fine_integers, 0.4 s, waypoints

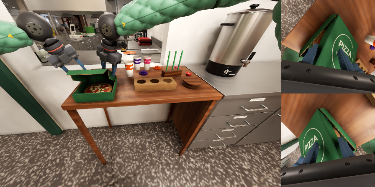R 622 202 129, 20 29 -94, -38 -86 -35, 55. L 598 354 129, 27 -22 -94, 61 -71 34, 56. Base. Head 2 36. Camera 147 8 334, 80 3 -59, 4 -100 0
62215,20206,12890,-27380,5968,-1918,5451,59844,35383,12884,26421,10002,2631,5568,0,0,0,417,6281

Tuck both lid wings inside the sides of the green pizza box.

60760,19680,10479,-26379,5324,-4596,5394,58226,35662,10684,25717,9297,5531,5525,-8,-59,2,345,6287
